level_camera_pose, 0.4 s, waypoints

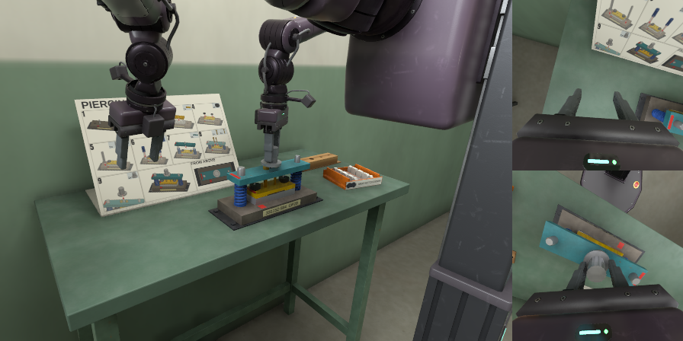R 50 243 809, 0 100 0, -35 0 -94, 41. L -230 208 630, -25 94 24, 68 -1 74, 60. Base. Camera 391, 1 34 94, 100 -4 0
R512561452500600500465500406041 L443552408475594524568499574060 B500500500

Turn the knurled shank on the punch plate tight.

R513561453500600501505501400041
